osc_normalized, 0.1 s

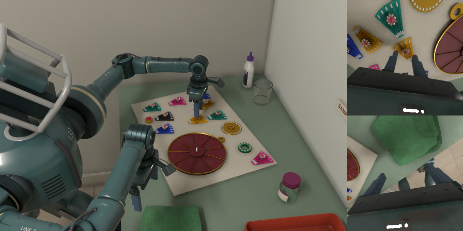R 349 45 153, 0 0 -100, 0 -100 0, 110. L 349 573 56, 0 -1 -100, 0 -100 1, 38. Base. Camera 672 -567 963, -28 73 -62, 94 33 -3

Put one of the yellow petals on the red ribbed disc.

[0.000, 0.000, 0.000, 0.000, 0.000, 0.000, -1.00, 0.000, 0.000, -0.021, 0.000, 0.000, 0.000, 0.30, 0.000, 0.000, 0.000]
